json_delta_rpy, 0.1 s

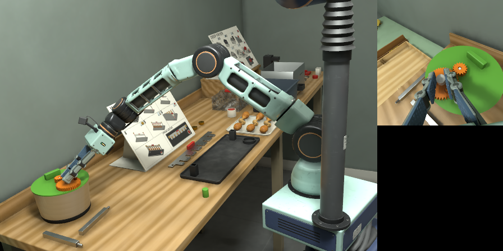R 684 395 151, 30 72 -62, 93 -37 1, 20. Base. Camera -450 952 714, 67 -66 -34, -73 -68 -9

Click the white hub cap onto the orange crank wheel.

{"arm": {"position": {"x": 0.5, "y": 0.0, "z": 11.4}, "rotation": {"roll": 0.4, "pitch": -0.2, "yaw": 0.0}, "grip": 0.00}}
